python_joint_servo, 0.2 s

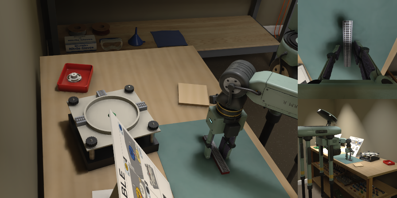R joints -97 103 76 142 71 88 43, 489 110 21, 0 0 -100, -100 -1 0, 38. Torso joints 579. Base. Camera 880 662 703, -24 -74 -63, -96 25 7
arm.servo_j([-1.689, 1.803, 1.325, 2.485, 1.237, 1.533, 0.747])
arm.gripper.move(0.038)
torso.move(0.579)
base.move(0.000, 0.000, 0.000)

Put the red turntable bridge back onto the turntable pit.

arm.servo_j([-1.693, 1.803, 1.321, 2.485, 1.234, 1.535, 0.750])
arm.gripper.move(0.000)
